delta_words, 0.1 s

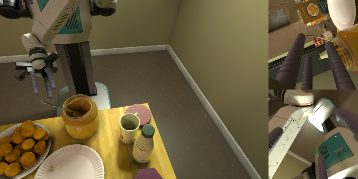R -383 236 652, 0 100 0, -97 0 -25, 116. L -268 447 378, 42 20 -88, 2 97 23, 47. Camera 649, 6 73 68, 100 -8 0

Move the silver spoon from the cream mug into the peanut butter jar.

R right 1 down 1 near 2 L up 3 away 2 tipaway 0 open 32
